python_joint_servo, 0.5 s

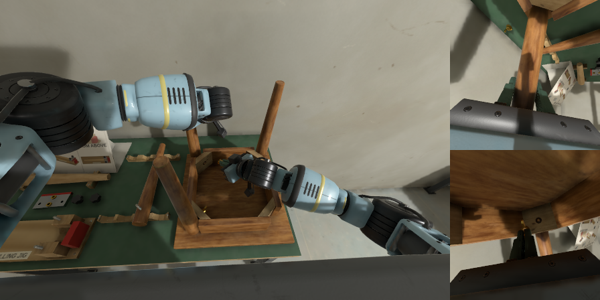R joints 65 30 -69 104 19 -45 39, 551 -16 108, 64 52 -57, -62 78 0, 3. L joints 119 6 -109 76 56 -96 116, 638 111 250, 53 54 -65, -71 70 1, 37. Torso joints 444. Base. Camera 171 -4 614, 66 -3 -75, -5 -100 0
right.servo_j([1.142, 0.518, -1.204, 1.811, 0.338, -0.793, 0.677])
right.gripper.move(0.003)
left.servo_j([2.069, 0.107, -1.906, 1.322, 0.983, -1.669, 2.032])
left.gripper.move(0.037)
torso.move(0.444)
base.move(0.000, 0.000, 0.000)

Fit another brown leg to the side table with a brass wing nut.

right.servo_j([1.141, 0.519, -1.204, 1.813, 0.337, -0.793, 0.678])
right.gripper.move(0.000)
left.servo_j([2.068, 0.095, -1.896, 1.348, 0.986, -1.698, 2.058])
left.gripper.move(0.027)
